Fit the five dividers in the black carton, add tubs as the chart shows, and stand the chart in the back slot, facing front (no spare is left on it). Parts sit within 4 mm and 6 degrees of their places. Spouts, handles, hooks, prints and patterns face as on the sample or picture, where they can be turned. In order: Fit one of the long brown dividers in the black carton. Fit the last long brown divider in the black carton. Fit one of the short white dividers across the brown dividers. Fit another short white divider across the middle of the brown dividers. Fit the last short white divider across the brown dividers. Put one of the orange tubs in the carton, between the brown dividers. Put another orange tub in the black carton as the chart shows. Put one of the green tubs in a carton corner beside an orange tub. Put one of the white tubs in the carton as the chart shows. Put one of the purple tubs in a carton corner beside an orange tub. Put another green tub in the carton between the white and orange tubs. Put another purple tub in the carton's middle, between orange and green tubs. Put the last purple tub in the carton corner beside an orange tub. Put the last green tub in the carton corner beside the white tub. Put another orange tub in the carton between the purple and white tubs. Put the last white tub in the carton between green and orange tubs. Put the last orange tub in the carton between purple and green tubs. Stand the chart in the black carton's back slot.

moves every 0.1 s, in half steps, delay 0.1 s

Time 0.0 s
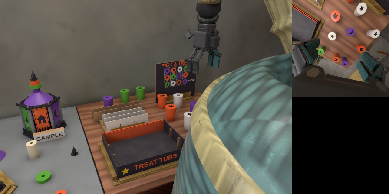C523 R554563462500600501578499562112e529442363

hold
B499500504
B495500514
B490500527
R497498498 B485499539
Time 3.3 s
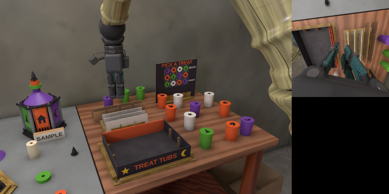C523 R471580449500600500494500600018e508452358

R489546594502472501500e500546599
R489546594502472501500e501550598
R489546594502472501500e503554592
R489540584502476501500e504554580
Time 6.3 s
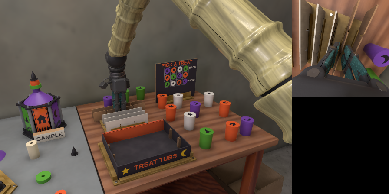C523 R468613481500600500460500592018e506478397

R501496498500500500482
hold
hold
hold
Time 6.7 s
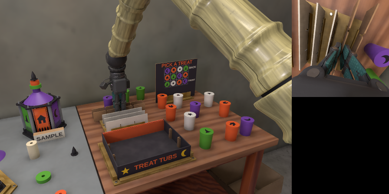C523 R468612481500600500460500592002e506478397

hold
hold
R499480497
R499458497e502480482
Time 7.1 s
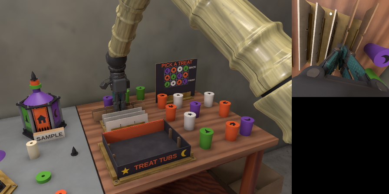C523 R468612481500600500460500592002e507477396

R499436497
R503426492
R514438466
R528460434501500498500
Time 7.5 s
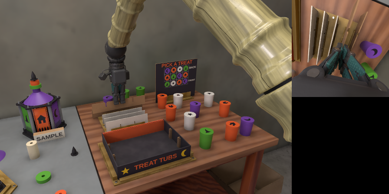C523 R469599480500600500460500592002e510468390

R538480412e511444435
R539492403499500497500e508448435
R540498402499500497500
R542500403499500497500
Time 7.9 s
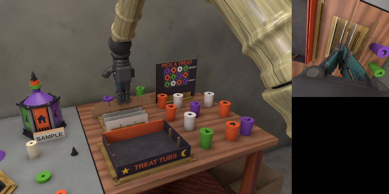C523 R477595461500600501460499592002e513456376

R543500401499500497500
R540498402499500497500
R540498402499500497500e511466435
R542500403499500497500e510468432
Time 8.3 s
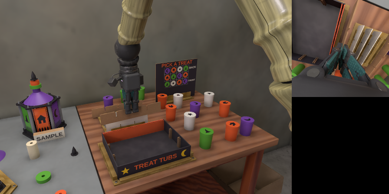C523 R486595439502600501460499592002e517447362

R540500402499500497500e515468435
R541498404499500497500e517470439
R537498414e518474445
R531500426499500497500e516480455
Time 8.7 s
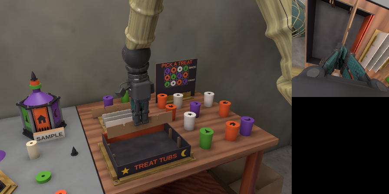C523 R495595418503600502460499592002e522440349

R521508451e507490476
R510514475
R504510491
hold
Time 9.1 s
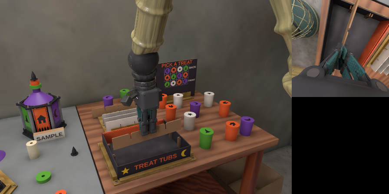C523 R499597409504600502460500592002e522439346

hold
R498500499
hold
hold
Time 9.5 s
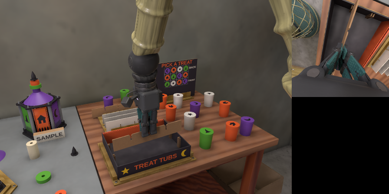C523 R499597409504600502460500592002e522439346

R500500500
hold
R499500502
hold
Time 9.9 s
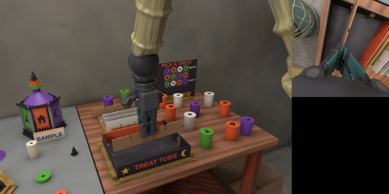C523 R499597409504600502460500592002e522440346

hold
hold
R499502497
R498506496
R496508495
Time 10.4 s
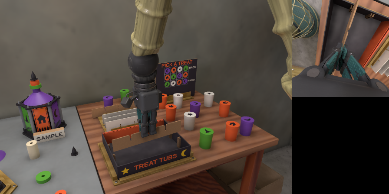C523 R499598409504600502460500592002e522440346

R498510496
R498510499
R498510499
R498510499
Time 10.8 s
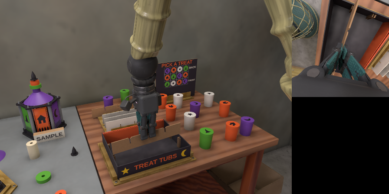C523 R498600408504600502460500592002e521441348

R499510497
R499510497502502501500
R500510500501502503500
R502510501499500504500
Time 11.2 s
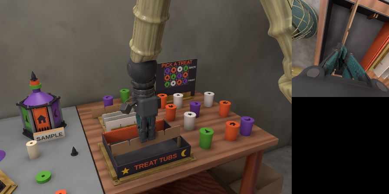C523 R498602408504600502461499592002e520442350

R504510501497500505500
R504510501497500505500
R502510501
R500510500
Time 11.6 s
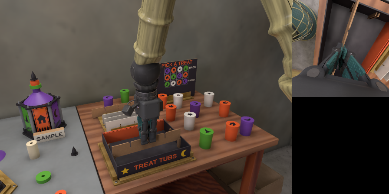C523 R499605408500600500461500592002e523442356

R498510499
R499508497
R501508498
R500510500
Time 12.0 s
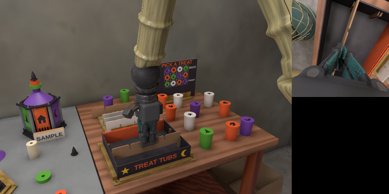C523 R499607408500600500461500592002e522443358

R500510500
R500510500
R501508498
R500508500
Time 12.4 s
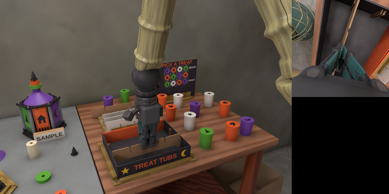C523 R499609408500600500461500592002e522444360

R498510499
R498510499
R501510498
R501508498
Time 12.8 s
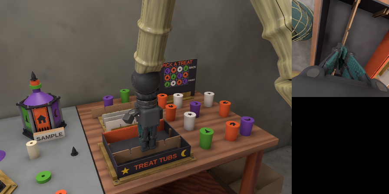C523 R499612408500600500461500592002e521445362

hold
R500504500
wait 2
R500502500500500500512
R500500500
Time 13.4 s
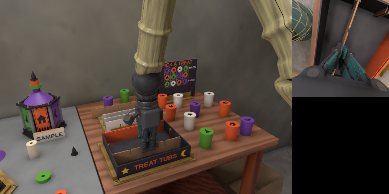C523 R499612408500600500461500592002e521445362

hold
R500496500
R500478500
R498458503e510480461
R486450527
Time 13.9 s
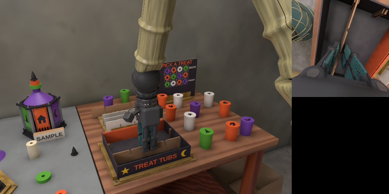C523 R499607409500600500461500592018e522443358

R475456555
R467474581
R463490593
R460496594
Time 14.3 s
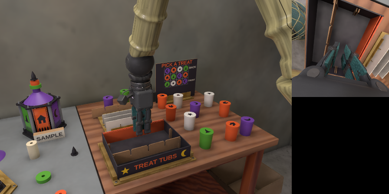C523 R492601425500600500461500592018e521445362

R460496594e474532545
R460494594e474534545
R460494594e480536547
R460494594e482538548
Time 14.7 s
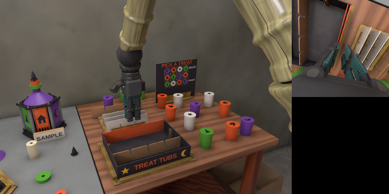C523 R483600446500600500461501592018e516453372

R460494594e481540550
R460494594e482542551
R460496594e482546551
R461496592e482550551
